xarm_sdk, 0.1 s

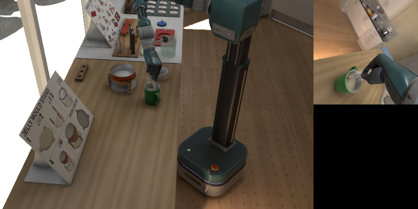R 472 -109 151, 24 9 -97, 29 94 16, 0, tips 15 41 124, 16 53 126, 6 45 62, -10 43 56, -22 42 51. Base. Camera 1513 922 1168, -56 -54 -63, -70 71 2
arm.set_servo_cartesian([471.8, -109.2, 150.8, 170.6, 11.7, 160.7])
arm.set_gripper_position(0)
arm.move_thumb(15.3, 41.5, 124.5)
arm.move_index(16.4, 52.8, 125.9)
arm.move_middle(6.3, 44.7, 62.4)
arm.move_ring(-10.0, 43.1, 55.8)
arm.move_little(-21.9, 42.0, 51.2)
base.move(0.0, 0.0, 0.0)

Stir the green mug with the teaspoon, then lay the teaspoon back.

arm.set_servo_cartesian([471.4, -125.9, 151.5, 170.5, 11.7, 160.7])
arm.set_gripper_position(3)
arm.move_thumb(18.8, 62.3, 115.6)
arm.move_index(21.3, 29.3, 115.1)
arm.move_middle(6.3, 44.8, 62.3)
arm.move_ring(-10.0, 43.3, 55.6)
arm.move_little(-21.5, 42.0, 51.3)
base.move(-0.1, -0.1, 0.0)
